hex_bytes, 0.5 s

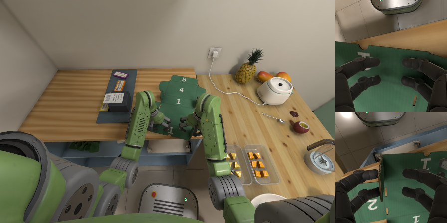R 119 669 330, -16 99 4, -96 -16 24, 37, tips 18 -27 130, 18 26 131, -18 26 131, -18 -27 131. L -37 715 369, 25 97 -6, -94 26 22, 35, tips 19 25 130, 18 -26 131, -18 -26 131, -18 26 130. Base. Head 8 56. Camera 722, 0 83 56, 100 0 0

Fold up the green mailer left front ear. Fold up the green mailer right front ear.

8009A18DC6D87F97F8B568008008008008008008008008008008008007FC8038038027FE810B067F581E811800800800800800800800811804800800800800800
